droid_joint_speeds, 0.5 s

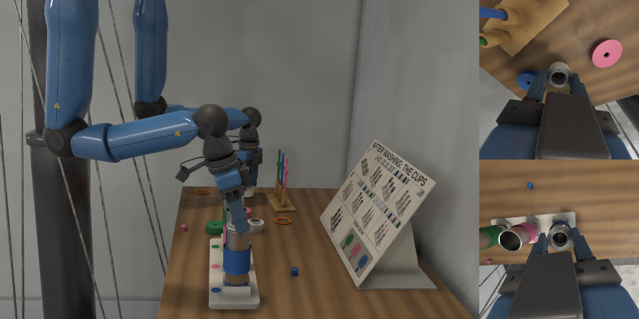R joints 1 -15 121 5 -89 -18, 403 -201 181, 29 9 -95, 31 -95 1, 50. L joints 30 -9 99 0 -89 -58, 334 365 73, 0 0 -100, -46 -89 0, 48. Torso joints 818. Base. Camera 558 -1164 586, -16 95 -27, 98 17 3

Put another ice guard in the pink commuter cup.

[0.00, 0.00, 0.00, 0.00, 0.00, 0.00, 0.32, -0.01, 0.00, 0.01, 0.00, 0.00, 0.01, 0.58, 0.000, 0.000, 0.000, 0.000]
